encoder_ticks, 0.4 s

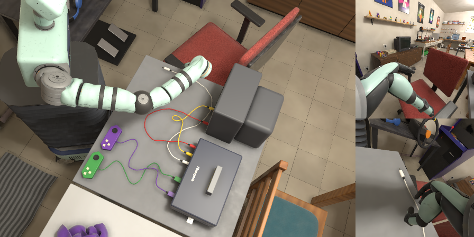R joints 84 34 -63 53 131 -93 -25, 597 -92 39, -15 -19 -97, 2 98 -20, 13, tips 14 21 91, 14 58 91, 5 37 62. L joints 7 85 18 134 79 -60 113, 480 281 235, 36 -67 -65, -89 -45 -3, 81, tips 13 10 103, 18 -89 104, 3 -89 105. Torso joints 185. Base. Camera 398 -811 1305, 10 38 -92, 99 -13 5
3006,2429,1331,2656,3537,987,1761,13,14,21,91,14,58,91,5,37,62,2128,3017,2252,3573,2952,1371,3339,81,13,10,103,18,-89,104,3,-89,105,185,0,0,2048

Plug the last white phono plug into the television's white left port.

2936,2428,1380,2641,3655,1052,1924,14,14,21,91,14,58,91,5,37,61,2128,3017,2252,3574,2952,1371,3339,81,13,10,103,18,-89,104,3,-89,105,185,0,0,2048
